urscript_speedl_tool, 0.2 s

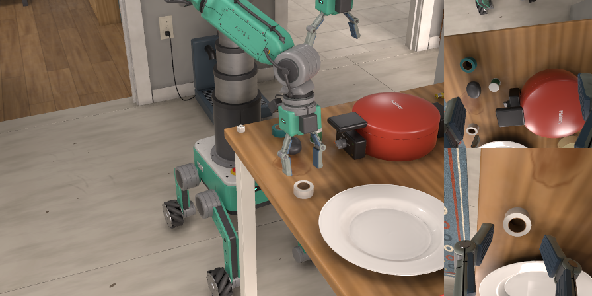R 137 688 1037, 6 99 -16, 94 0 35, 58. L 239 542 1347, 0 100 0, 90 0 43, 116. Camera 750, -2 52 85, 100 5 0

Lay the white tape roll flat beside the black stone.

speedl(in_tool([-0.030, -0.010, 0.003, -0.01, -0.02, -0.05]), a=5) # right
rq_move(128) # right
speedl(in_tool([0.000, 0.000, 0.000, 0.00, 0.00, 0.00]), a=5) # left
rq_move(0) # left
